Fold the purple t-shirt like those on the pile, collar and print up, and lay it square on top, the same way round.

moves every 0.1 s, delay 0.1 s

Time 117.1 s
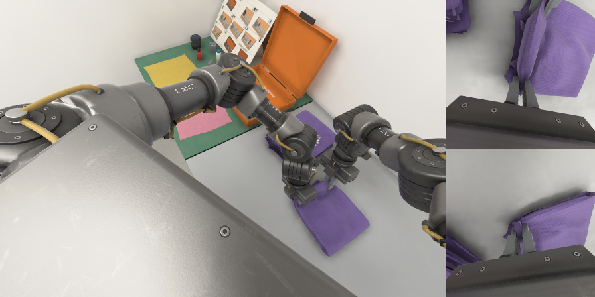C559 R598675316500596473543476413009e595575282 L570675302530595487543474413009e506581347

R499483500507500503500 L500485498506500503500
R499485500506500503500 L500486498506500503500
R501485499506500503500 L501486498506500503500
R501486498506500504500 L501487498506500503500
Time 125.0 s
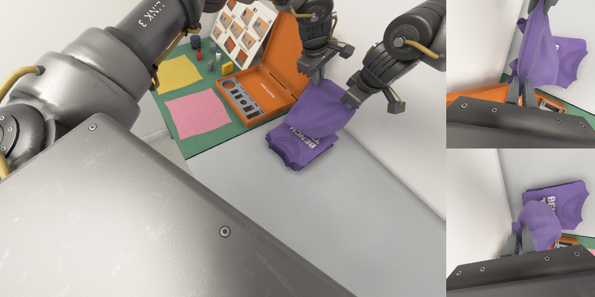C559 R599613358522593531425536445008e604539281 L581613384541591505425536445008e496531358

R489488487493497509500e500481496 L485488484493497510500
R487489486493496509500e500482497 L483490483493496510500
R486491485492496510500e500486497 L482491482493496510500
R486493484492496510500e499486498 L481493481492496509500
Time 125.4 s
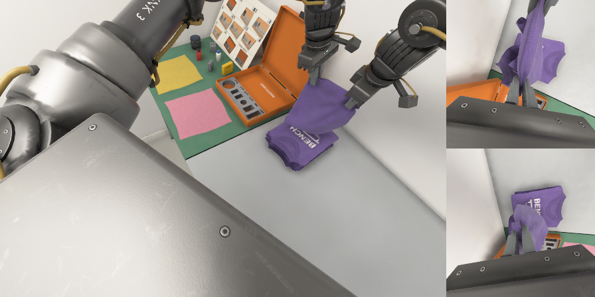C559 R595609353508597523424521438008e604532280 L574609378528596498424521438008e498526356

R486494484493495509500e500487497 L481494480492496509500
R485495484493495508500e500489497 L481495481493495508500
R486496485494496507500e500492498 L482496481494495507500
R487498486494496506500e499491498 L484497484495496506500
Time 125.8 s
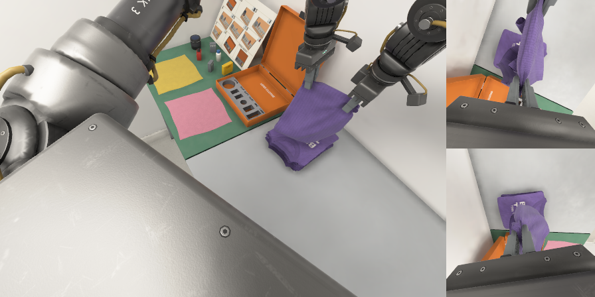C559 R589607347496599514427507432008e605527278 L567607370519598490427507432008e496523356

R489499489496497504500 L487498487496497504500
R492499492497497503500 L491499490497498503500
R496500495 L495500495
L498500498
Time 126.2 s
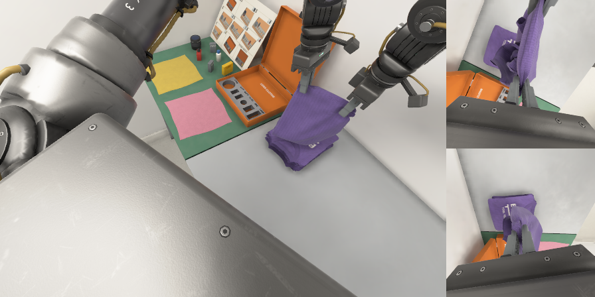C559 R586607344492599509429501429008e605526278 L563607366515598486429501429008e494522356

L500500500499500501500
hold
hold
L499500499
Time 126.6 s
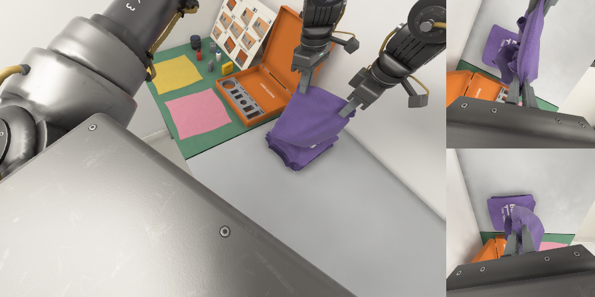C559 R586607344492599509429501429008e605526278 L563607366514598486429500429008e495522356

hold
hold
hold
hold
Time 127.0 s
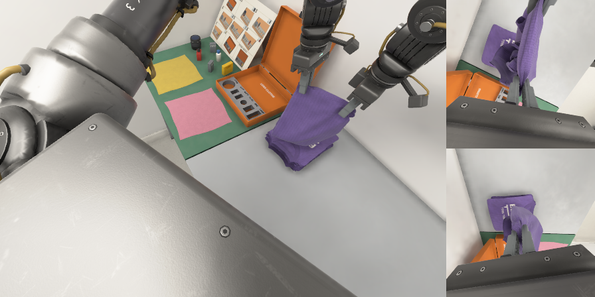C559 R586607344492599509429501429008e605526278 L563607366514598486429500429008e495522356

hold
hold
hold
hold
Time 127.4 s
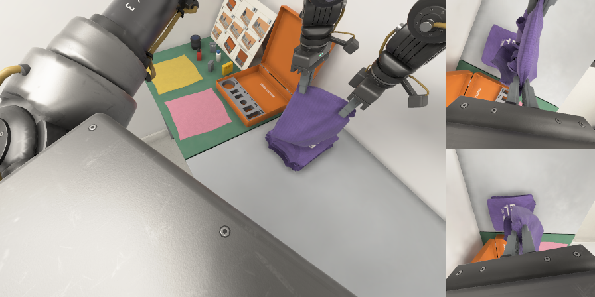C559 R586607344492599509429501429008e605526278 L563607366514598486429500429008e495522356

hold
hold
hold
hold
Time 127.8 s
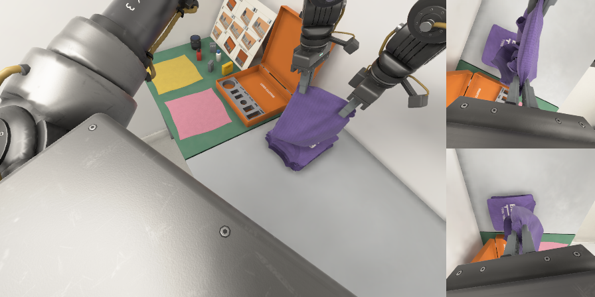C559 R586607344492599509429501429008e605526278 L563607366514598486429500429008e495522356

hold
hold
hold
hold
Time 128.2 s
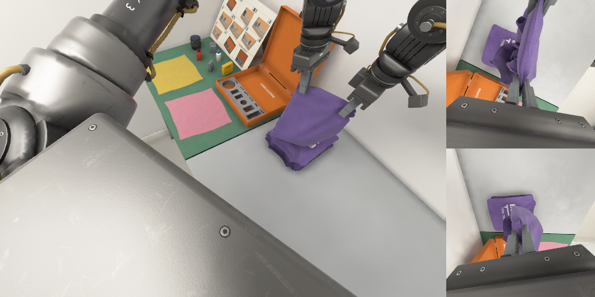C559 R586607344492599509429501429008e605526278 L563607366514598486429500429008e495522356

hold
hold
hold
hold
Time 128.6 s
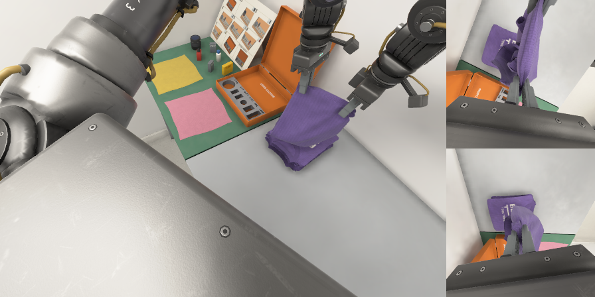C559 R586607344492599509429501429008e605526278 L563607366514598486429500429008e495522356

hold
hold
hold
hold
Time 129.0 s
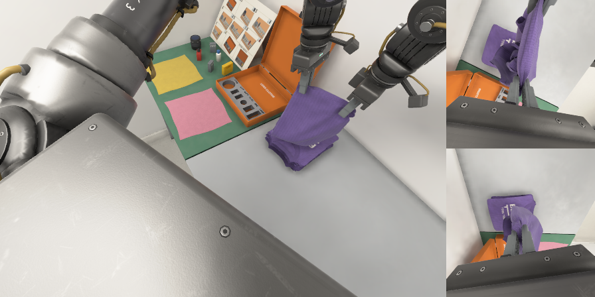C559 R586607344492599509429501429008e605526278 L563607366514598486429500429008e495522356

hold
hold
hold
hold
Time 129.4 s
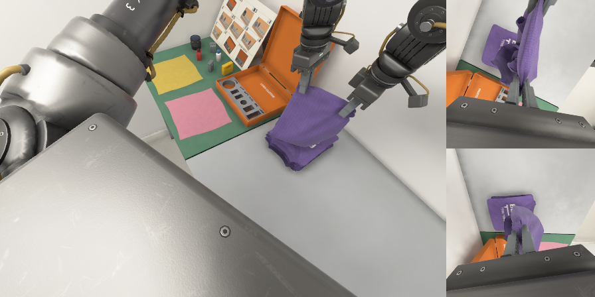C559 R586607344492599509429501429008e605526278 L563607366514598486429500429008e495522356

hold
hold
hold
hold
hold
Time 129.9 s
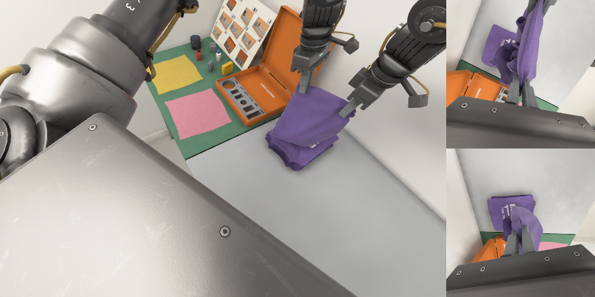C559 R586607344492599509429501429008e605526278 L563607366514598486429500429008e495522356

hold
hold
B499500499
B493500493
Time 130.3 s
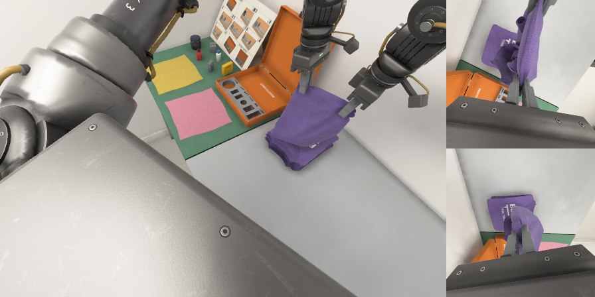C559 R586607344492599509429501429008e605526278 L563607366514598486429500429008e495522356

B481500480
R500498497 L500498497 B467501465
B455502452
L499495489 B447503444
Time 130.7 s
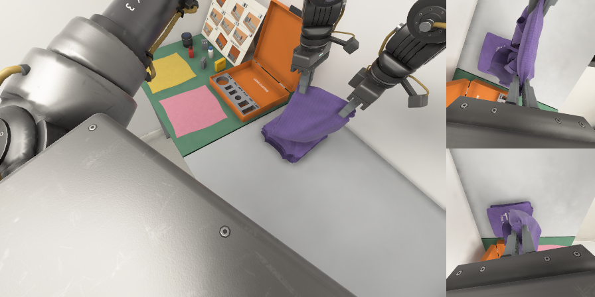C560 R585608342491599508429500429008e604525274 L562608364514598485429499429008e493521353

R497496490 B441503439
B437504437
R497499499 B437504437
R500502504499501500500 B441503440
